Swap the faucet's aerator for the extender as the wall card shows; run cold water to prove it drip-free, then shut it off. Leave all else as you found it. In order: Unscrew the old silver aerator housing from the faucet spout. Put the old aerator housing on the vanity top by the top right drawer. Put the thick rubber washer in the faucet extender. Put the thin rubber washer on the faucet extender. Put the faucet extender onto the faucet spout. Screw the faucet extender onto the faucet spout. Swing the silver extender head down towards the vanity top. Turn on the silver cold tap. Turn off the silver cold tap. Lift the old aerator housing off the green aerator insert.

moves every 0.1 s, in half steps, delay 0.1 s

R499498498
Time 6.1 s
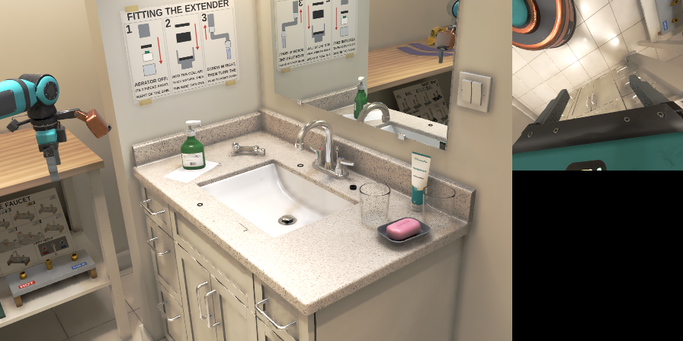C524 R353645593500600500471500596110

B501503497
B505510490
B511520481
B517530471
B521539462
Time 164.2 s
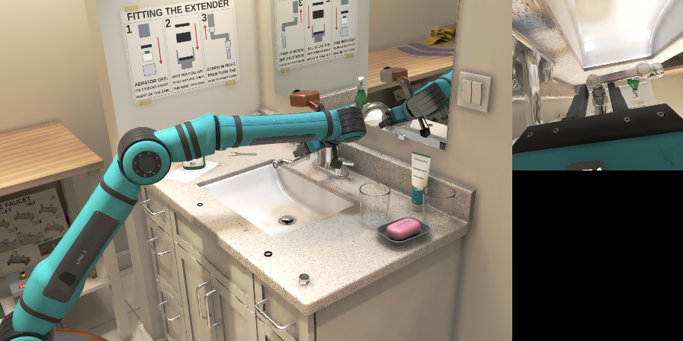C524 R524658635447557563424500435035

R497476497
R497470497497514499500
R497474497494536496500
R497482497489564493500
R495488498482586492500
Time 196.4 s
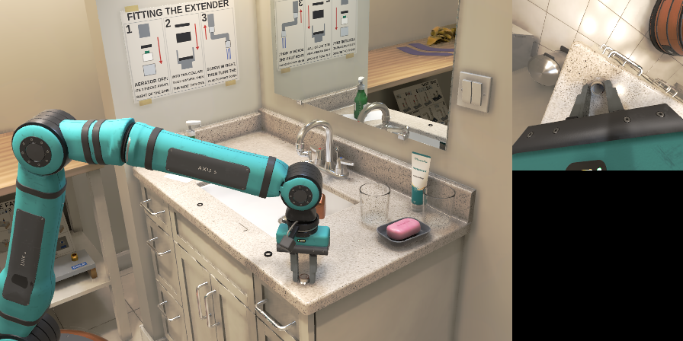C524 R516682505500600500403500523027

hold
R498496501500500500497
R498498501
hold
hold
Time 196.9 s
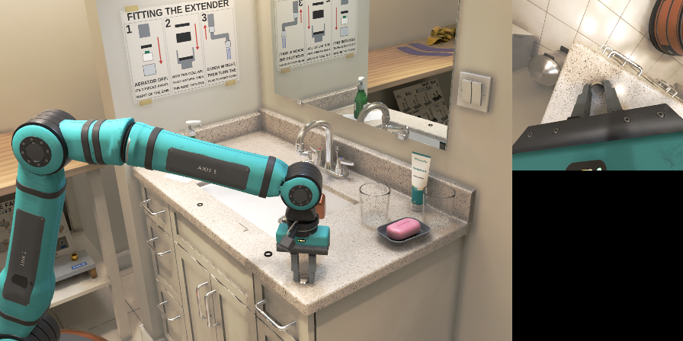C524 R516682505500600500403500523024

hold
R498494501
R498492501
R498492501
R500492500
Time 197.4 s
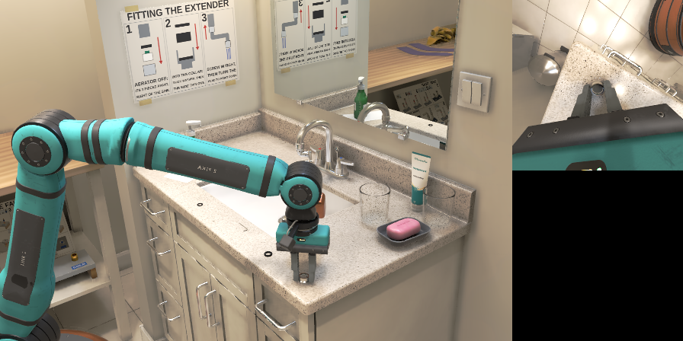C524 R516681505500600500403500523024

R500492500
R497490499
R496490499
R497490499
R498492501
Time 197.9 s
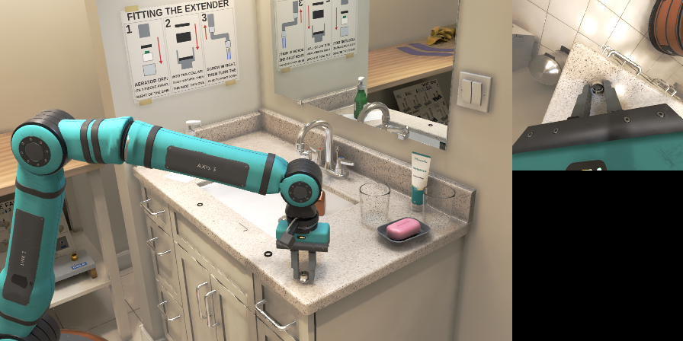C524 R516680505500600500403500523024

R498492501
R498492501
R498492501
R498494501
R498494501
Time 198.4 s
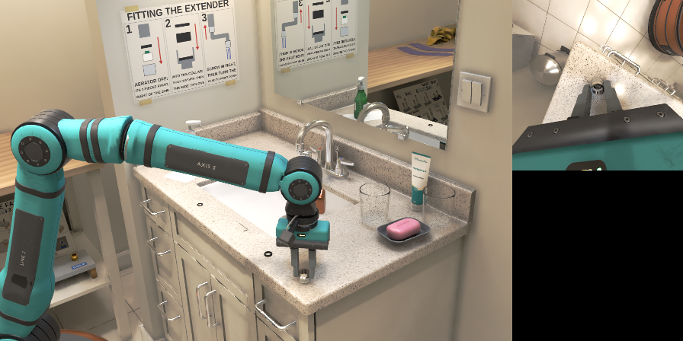C524 R516678505500600500403500523024

hold
hold
hold
hold
hold
